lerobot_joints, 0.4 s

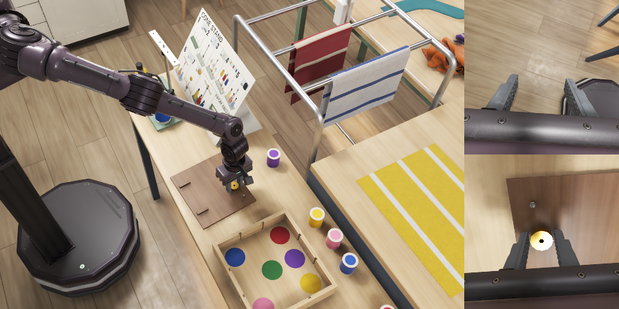R joints 65 54 -122 41 -40 24 11, 431 -584 25, -1 0 -100, -99 14 1, 34. L joints 60 117 -124 120 -4 -8 -104, 228 477 133, 42 0 -91, 0 -100 0, 64. Torso joints 884. Base. Camera -126 -1197 1327, 39 44 -81, 74 -67 0
{"right_j1.pos": 64.6, "right_j2.pos": 53.8, "right_j3.pos": -121.6, "right_j4.pos": 41.3, "right_j5.pos": -40.4, "right_j6.pos": 24.2, "right_j7.pos": 11.4, "right_grip.pos": 31, "left_j1.pos": 60.3, "left_j2.pos": 116.8, "left_j3.pos": -123.5, "left_j4.pos": 119.6, "left_j5.pos": -4.4, "left_j6.pos": -7.8, "left_j7.pos": -104.0, "left_grip.pos": 58, "t1.pos": 884.3, "forward.pos": 0.0, "left.pos": 0.0, "turn_left.pos": 0.0}

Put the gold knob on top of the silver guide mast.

{"right_j1.pos": 65.8, "right_j2.pos": 54.9, "right_j3.pos": -121.5, "right_j4.pos": 43.0, "right_j5.pos": -41.2, "right_j6.pos": 23.4, "right_j7.pos": 11.1, "right_grip.pos": 17, "left_j1.pos": 60.3, "left_j2.pos": 116.8, "left_j3.pos": -123.6, "left_j4.pos": 119.5, "left_j5.pos": -4.4, "left_j6.pos": -7.8, "left_j7.pos": -104.0, "left_grip.pos": 58, "t1.pos": 884.5, "forward.pos": 0.0, "left.pos": 0.0, "turn_left.pos": 0.0}
